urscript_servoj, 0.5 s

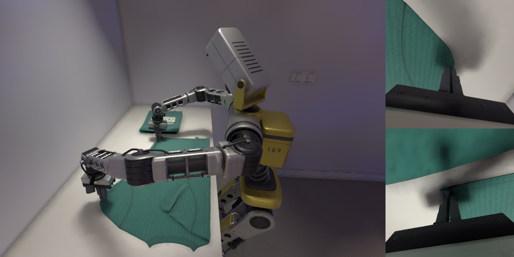R joints 82 39 -98 70 -93 74 -68, 544 -267 20, 3 0 -100, -99 -17 -3, 4. L joints 91 26 -115 54 104 -69 -55, 588 243 37, 3 1 -100, 99 16 3, 2. Torso joints 386. Base. Camera 111 682 685, 18 -85 -50, -98 -22 2
servoj([1.4226, 0.6870, -1.7044, 1.2262, -1.6191, 1.2919, -1.1819]) # right
rq_move(245) # right
servoj([1.5862, 0.4593, -2.0072, 0.9445, 1.8158, -1.2127, -0.9643]) # left
rq_move(250) # left
set_torso([0.386])
set_base([0.000, 0.000, 0.0000])

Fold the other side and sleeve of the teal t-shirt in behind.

servoj([1.4556, 0.7926, -1.6980, 1.4101, -1.6794, 1.2465, -1.0939]) # right
rq_move(249) # right
servoj([1.7782, 0.6171, -2.0482, 1.3200, 1.7363, -1.1899, -0.7536]) # left
rq_move(253) # left
